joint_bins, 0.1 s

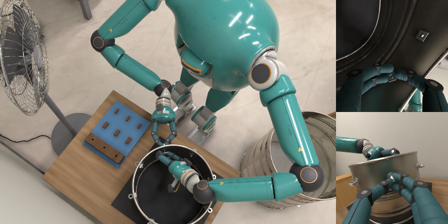R joints 73 31 -93 115 124 60 25, 415 143 130, 65 75 9, 75 -64 -16, 0, tips 0 -3 144, 12 8 147, -12 3 145. L joints 68 84 -62 107 -37 48 -56, 443 165 130, -3 -83 -56, 45 -51 73, 6, tips 0 14 130, 12 -5 130, -12 -14 130. Torso joints 421. Base. Camera 644 344 1253, -27 -24 -93, -74 68 4

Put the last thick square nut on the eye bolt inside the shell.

136 130 119 123 116 128 104 0 128 128 128 128 128 128 128 128 128 128 128 128 128 128 128 128 5 128 128 128 128 128 128 128 128 128 127 128 128 128
